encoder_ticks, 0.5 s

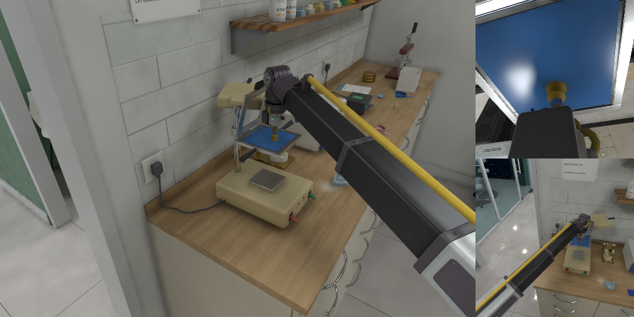R joints -59 101 209 213 0 -102 -31, 502 759 254, 0 0 -100, 100 0 0, 0. Torso joints 669. Camera -254 348 712, 69 50 -53, 59 -81 -1
1374,3201,209,213,2048,892,1700,0,669

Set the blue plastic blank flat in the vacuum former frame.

1374,3202,209,214,2048,892,1701,40,669
